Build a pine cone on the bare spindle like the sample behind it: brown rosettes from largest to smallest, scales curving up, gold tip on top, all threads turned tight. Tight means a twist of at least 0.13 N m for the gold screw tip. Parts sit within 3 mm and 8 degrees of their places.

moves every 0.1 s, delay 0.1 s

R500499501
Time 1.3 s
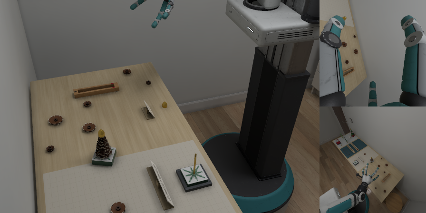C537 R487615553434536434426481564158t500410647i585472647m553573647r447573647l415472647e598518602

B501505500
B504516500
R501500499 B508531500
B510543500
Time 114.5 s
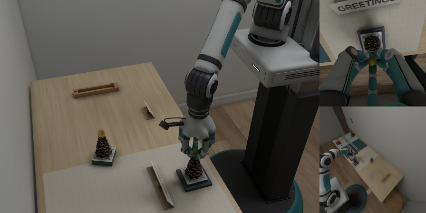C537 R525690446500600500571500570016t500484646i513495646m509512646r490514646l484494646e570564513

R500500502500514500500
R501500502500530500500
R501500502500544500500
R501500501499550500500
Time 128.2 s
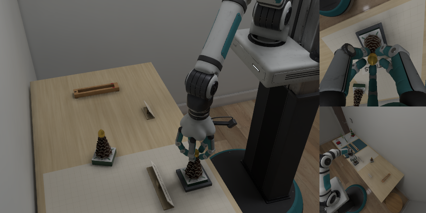C537 R526690446500600500429500429030t500478646i522493647m514519647r487519646l478493646e570564513

R501499501500448500500
R500499501500448500500
R500499501500448500500
R501499501500448500500
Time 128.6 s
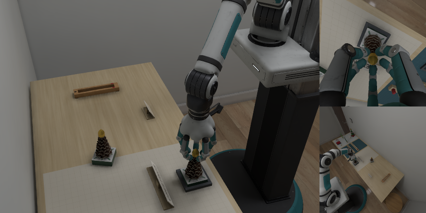C537 R526691446500600500501500400030t500478646i522493647m514519647r487519646l478493646e570564513

R501499501500448500500
R501499502500449500500
R501499502500449500500
R501498501500448500500
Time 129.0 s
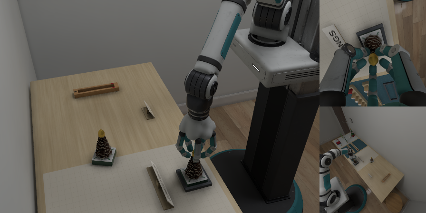C537 R526691446500600500572500430030t500478646i522493647m514519647r487519646l478493646e570564513

R501498501500448500500
R501499501500448500500
R501499501500448500500
R501499501499448500500
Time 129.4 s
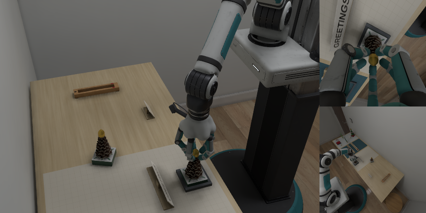C537 R526691446500600501600500503030t500478646i522493647m514519647r487519646l478493646e570564513

R501499502499448500500
R500499502500449500500
R500499501500462500500
R501499501500483500500
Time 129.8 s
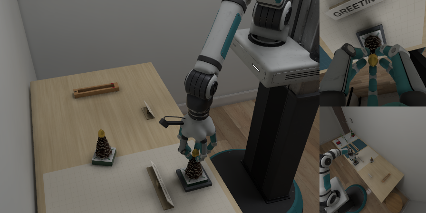C537 R526691446500600500574499568030t500478646i522493647m514519647r487519646l478493646e570564513

hold
hold
Rl499500500
Rt500503500i496501500m498497500r502497500l503501500
R500498501499502500500t500504500i495502500m497496500r503496500l504501500
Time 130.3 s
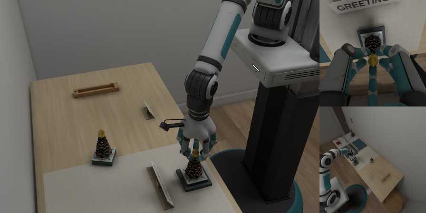C537 R526691446500600500572499570029t500478646i521493647m513518647r487518647l479493646e570564513

R501498501499505500500t500504500i495502500m497496500
R501499502500507500500t500504500i495502500m497496500r503496500l504501500
R501499501500511501500t500504501i495502500m497496500r503495500l504501501
R500499501500518501500t500504500i499500499m496495499r500499499l504501500
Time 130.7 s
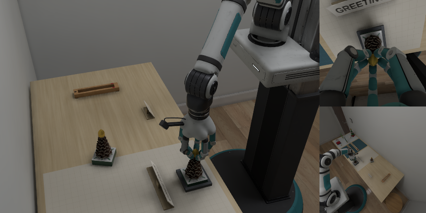C537 R526690446500600500579500561019t500483647i516494648m511514647r490515648l483494647e570564513

R500499501500530500500t500505500i500500499m499500499r500500499l505502500
R500500501500541500500t500504497i493503496m495494496r505493496l506502496
R501500501500546500500t500507495i486505493m492489492r509487493l511503493
R501500501500549500500t500509494i482507490m488484489r511484490l515503490
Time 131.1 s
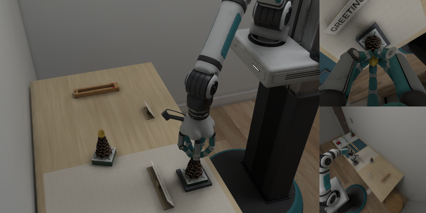C537 R526691446500600500600500509017t500485646i515494647m511514647r490514647l485496646e570564513

R501499501500551500500i484507491m488486490
R501499501500551500500r510487491l514504492
R500499501500550500500i485508491
R500499501500550500500m489487491
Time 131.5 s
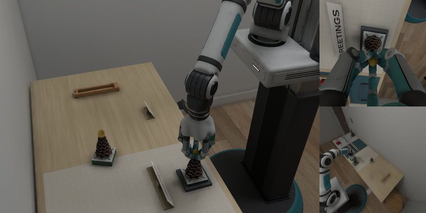C537 R526691446500600500577500437016t500485646i514494647m510513647r490513647l485495646e570564513

R501499501500551500500
R501499501500551501500
R500499501500550501500
R500499501500550500500i486509491m488487491r511487491l514503492
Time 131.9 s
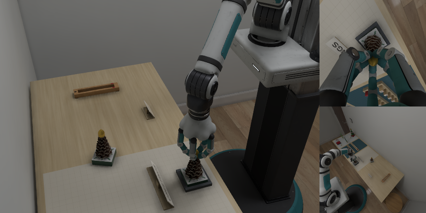C537 R526690446500600500511500401016t500485646i514494647m510513647r490513647l485495646e570564513

R501499501499551500500
R501499501500551500500
R501500501500550500500
R500500501500550500500
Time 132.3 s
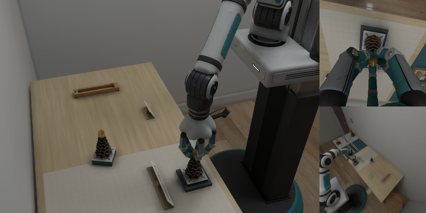C537 R526690446500600500439500421016t500485646i514494647m510513647r490513647l485495646e570564513

R500499502500551500500
R500499501500551500500
R501500501500550501500
R501500501500550501500
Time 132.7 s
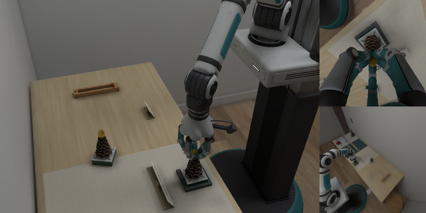C537 R526691446500600500401500487016t500485646i514494647m510513647r490513647l485495646e570564513

R501499501500550500500i486510491m489487490r512488491
R500499502500551500500
R500499502500551500500
R501499502499550500500
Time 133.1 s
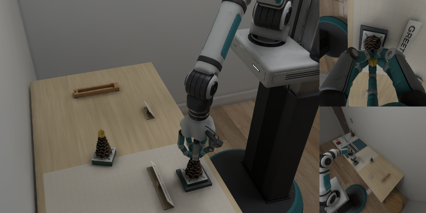C537 R526690446500600501420500560016t500485646i515494647m510513647r490513647l485495646e570564513

R501500501499550500500
R501500501500551500500
R500499501500551500500
R500499501500550500500
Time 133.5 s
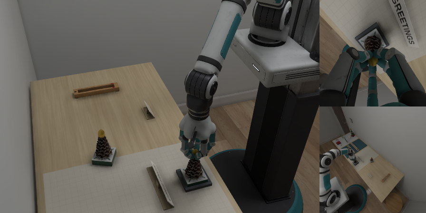C537 R526691446500600500485500599016t500485646i515495647m510513647r490513647l485495646e570564513

R501499502500550500500
R501499502500541501500
R501499501500521501500r513489491
hold
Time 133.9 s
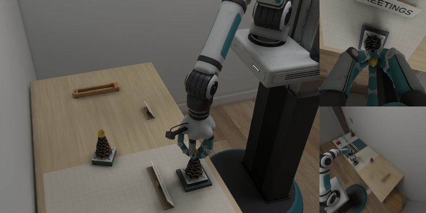C537 R526691446500600500540500592016t500485646i515495647m510513647r490513647l485495646e570564513

Rt500505497i491508495m491490493r510492494l509502495
hold
Rt500503498i494504497m495494496r506496497l505501497
R500499501500499500500t500501500i499500500m499499500r501499500l501500500
R500499501500498500500t500500499i500500499m500501500r500501500l500500499
R501499502500497500500t500500499l500500499
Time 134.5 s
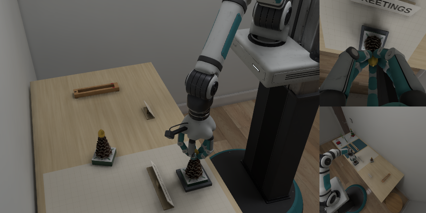C537 R526691446500600500539500592018t500484646i515494647m510514648r489514648l484494647e570564513

R501500502500496500500t500499499i501500499m501501499r500501499l500500499
R500499501499495500500t500499500i501500500l499500500
R500499501499491500500t500496500i505499500m503503499r498504499l496499500
R501499502500484500500t500495500i505499500m503504500r498505499l495498500
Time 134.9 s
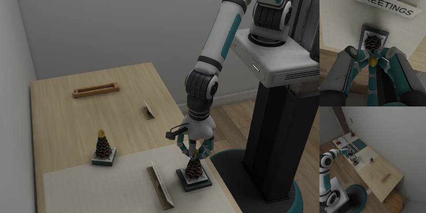C537 R526691446500600500532500595021t500483646i517494647m511515647r488515647l483494646e570564513

R501499501500474500500t500496501m502503500l496499500
R501499501500461500500r499502500
R501499501500453500500t500499501r500500501
R501499501500449500500
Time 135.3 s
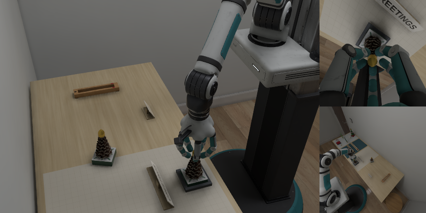C537 R526691446500600500485500599030t500478647i521493647m513518647r486519646l478493646e570564513

R501498501500448500500
R501498502500448500500r500499500
R500499502500448500500
R500499501500448500500
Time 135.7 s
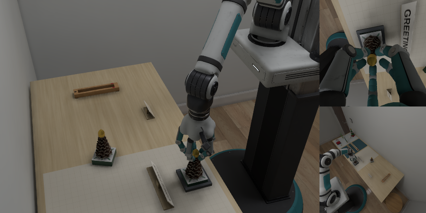C537 R526691446500600500419500559029t500478647i521493647m513518647r487519647l478493646e570564513

R501499501500448500500
R501499501500448500500
R501499501500448500500
R501499501500448500500
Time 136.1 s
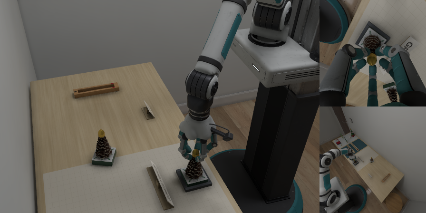C537 R526691446500600500401500483029t500478647i521493647m513518647r486519647l478493646e570564513

R501499502500448499500
R501499502500448499500
R500499501500449500500
R500499501500449500500
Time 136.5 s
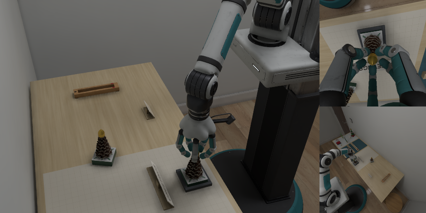C537 R526691446500600500443500418029t500478647i521493647m513518647r486519647l478493646e570564513

R501498501500448500500
R501498501500448500500
R501499501499448500500
R501499501499448500500
